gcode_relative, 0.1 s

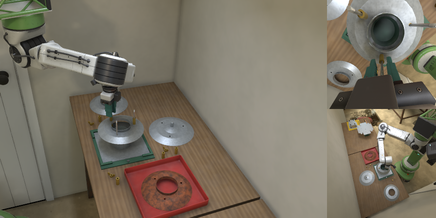R 612 -88 153, 0 0 -100, -85 -53 0, 27. Base. Camera 5 -1141 1044, 54 61 -58, 78 -63 6

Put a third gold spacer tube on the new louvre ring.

G91 G1 X0.5 Y-1.0 Z17.6
